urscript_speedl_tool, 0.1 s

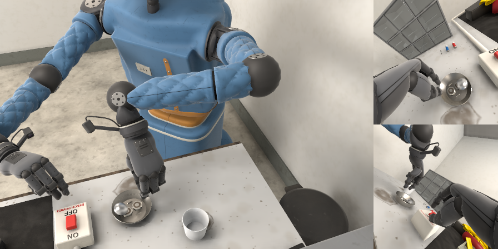R -288 622 445, 58 72 -39, 61 -70 -37, 6, tips 16 30 124, 25 62 125, 6 44 75, -13 40 67. L -99 638 467, -3 100 -5, -56 2 83, 0, tips 17 -34 124, 25 -58 125, 6 -44 75, -13 -40 67. Camera 705, 0 68 73, 100 0 0

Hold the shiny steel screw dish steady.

speedl(in_tool([-0.032, 0.004, 0.022, 0.12, -0.07, -0.16]), a=5) # right
rq_move(238) # right
set_thumb([0.000, 0.000, 0.000]) # right
set_index([0.000, 0.000, 0.000]) # right
set_middle([0.000, 0.000, 0.000]) # right
set_ring([0.000, 0.000, 0.000]) # right
speedl(in_tool([0.000, 0.000, 0.000, 0.00, 0.00, 0.00]), a=5) # left
rq_move(255) # left
set_thumb([0.000, 0.000, 0.000]) # left
set_index([0.000, 0.000, 0.000]) # left
set_middle([0.000, 0.000, 0.000]) # left
set_ring([0.000, 0.000, 0.000]) # left
